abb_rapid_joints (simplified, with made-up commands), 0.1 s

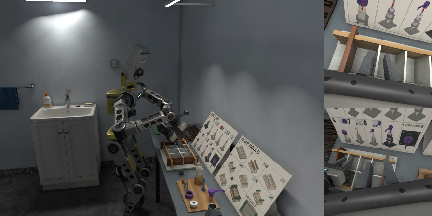R joints 35 69 -21 105 -90 71 -20, 491 -321 1020, 48 43 -77, 67 -74 0, 25. L joints 70 -23 -102 64 -145 95 112, 448 -147 866, 64 23 -73, 33 -94 0, 25. Torso joints 422. Base. Camera 572 -1724 1620, -16 94 -29, 99 17 0
T_ROB_R: MoveAbsJ [34.7,68.8,-21.2,104.5,-90.4,70.8,-20.1], v10, fine, tool0;
T_ROB_R: g_MoveTo 25.2;
T_ROB_L: MoveAbsJ [69.9,-23.2,-101.9,63.9,-145.0,95.1,112.3], v10, fine, tool0;
T_ROB_L: g_MoveTo 25.0;
Set_torso [421.6];
Set_base [0.0,0.0,0.0];

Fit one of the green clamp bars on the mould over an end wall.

T_ROB_L: MoveAbsJ [74.0,-22.4,-98.4,68.0,-142.7,99.0,111.1], v200, fine, tool0;
